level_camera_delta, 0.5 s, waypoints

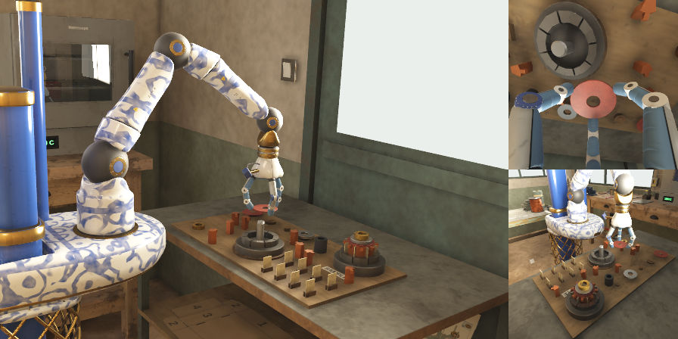R 54 470 1563, 0 100 1, -33 -1 94, 67, tips 0 -41 147, 36 21 147, -36 20 147. Base. Camera 583, 1 23 97, 100 -5 0

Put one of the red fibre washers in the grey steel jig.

R487500417499500501485t500503500i495497499m504498499 B500500500
